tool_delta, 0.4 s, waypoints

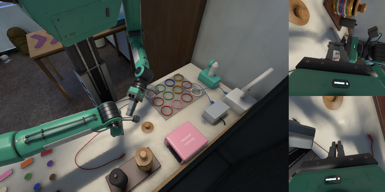R -150 603 293, -2 97 23, 18 23 -96, 7. L -99 544 335, -36 47 -80, -20 -88 -43, 21. Base. Camera 1479, -4 78 63, 100 5 0

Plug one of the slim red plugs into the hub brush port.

R536499473519515546493 L500500500 B500500500
